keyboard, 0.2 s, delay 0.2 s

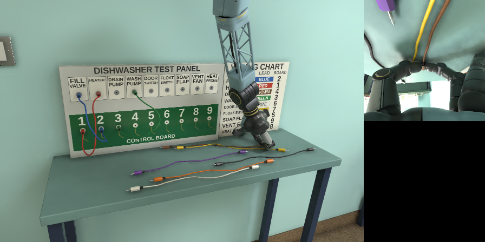R 356 443 961, 45 86 23, -32 -9 94, 6, tips 0 -18 157, 30 121 160, 0 11 159, -30 116 165. Camera 450, 1 34 94, 100 -3 0

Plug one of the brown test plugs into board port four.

> r1 x6 index 0 3 -2 ring 0 -4 3
